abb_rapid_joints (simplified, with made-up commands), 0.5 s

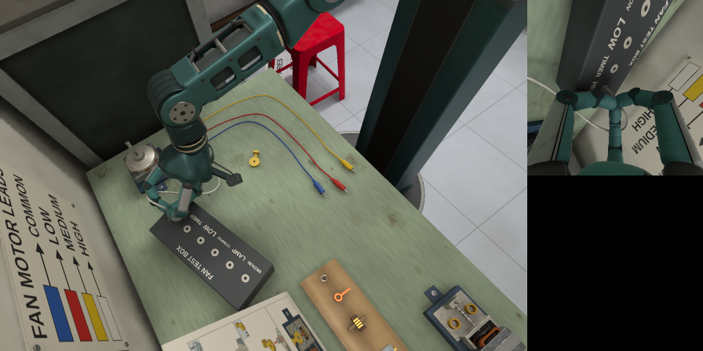R joints -2 22 54 5 -71 -20, 599 65 83, 67 29 -68, 65 22 73, 1, tips 0 -7 134, 8 5 137, -9 5 137. Torso joints 835. Base. Camera 490 364 623, -14 -45 -88, -88 47 -10
MoveAbsJ [-2.0,22.4,54.1,4.6,-70.5,-20.1], v10, fine, tool0;
g_MoveTo 1.1;
Set_thumb [0.0,-6.5,133.8];
Set_index [8.0,4.6,137.3];
Set_middle [-9.4,5.4,136.9];
Set_torso [834.6];
Set_base [0.0,0.0,0.0];

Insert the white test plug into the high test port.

MoveAbsJ [-2.0,22.3,54.2,4.6,-70.4,-20.2], v10, fine, tool0;
g_MoveTo 19.5;
Set_thumb [0.0,-17.6,136.9];
Set_index [16.1,9.7,136.7];
Set_middle [-16.3,9.4,136.4];
Set_base [-0.1,0.0,0.0];
